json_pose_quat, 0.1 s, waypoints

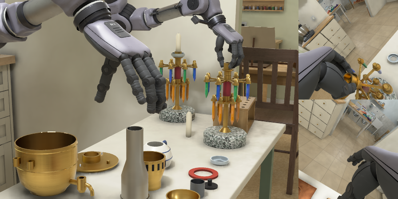R 599 -440 332, 0 0 -100, 100 0 0, 96, tips 15 -12 123, 26 105 124, 5 106 125, -16 106 122, -40 102 103. L 496 404 280, -1 2 -100, -97 25 1, 21, tips 15 -29 124, 22 -64 125, 5 -65 124, -12 -42 56, -28 -39 51. Base. Camera 989 -1107 506, -45 86 -22, 88 47 1
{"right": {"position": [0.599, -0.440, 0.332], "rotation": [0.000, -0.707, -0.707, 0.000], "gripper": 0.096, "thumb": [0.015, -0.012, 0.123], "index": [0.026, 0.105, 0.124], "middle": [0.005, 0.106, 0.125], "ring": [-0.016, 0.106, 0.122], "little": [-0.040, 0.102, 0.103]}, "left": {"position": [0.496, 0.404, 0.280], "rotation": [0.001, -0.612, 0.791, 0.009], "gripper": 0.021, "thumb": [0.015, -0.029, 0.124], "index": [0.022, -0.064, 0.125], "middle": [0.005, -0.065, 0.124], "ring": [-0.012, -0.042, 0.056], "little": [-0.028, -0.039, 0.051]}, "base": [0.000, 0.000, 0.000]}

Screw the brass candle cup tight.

{"right": {"position": [0.600, -0.440, 0.331]}, "left": {"position": [0.497, 0.404, 0.280], "rotation": [-0.001, -0.225, 0.974, 0.001], "gripper": 0.007, "thumb": [0.016, -0.048, 0.118], "index": [0.021, -0.057, 0.123], "middle": [0.005, -0.058, 0.122], "ring": [-0.011, -0.041, 0.056], "little": [-0.027, -0.039, 0.052]}}
